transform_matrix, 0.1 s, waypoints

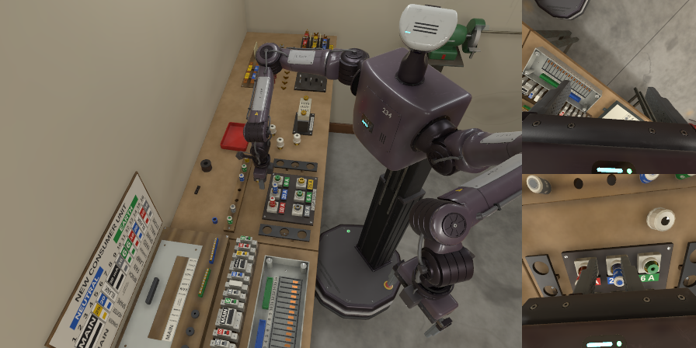R 433 -231 111, 0 0 -100, -59 -81 0, 34. L 403 481 470, 0 0 -100, 0 100 0, 110. Base. Camera 771 594 1249, -24 -59 -77, -90 43 -5
right matrix: 0.809 -0.588 0.002 0.433 -0.588 -0.809 0.003 -0.231 0.000 -0.004 -1.000 0.111; gripper: 0.034
left matrix: -1.000 0.001 -0.002 0.403 0.001 1.000 -0.003 0.481 0.002 -0.003 -1.000 0.470; gripper: 0.110
base: 0.000 0.000 0.000

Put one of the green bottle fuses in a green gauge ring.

right matrix: 0.811 -0.585 0.006 0.438 -0.585 -0.811 0.000 -0.286 0.005 -0.004 -1.000 0.105
left matrix: -1.000 0.001 -0.001 0.403 0.001 1.000 -0.002 0.480 0.001 -0.002 -1.000 0.471
base: 0.000 0.000 0.001
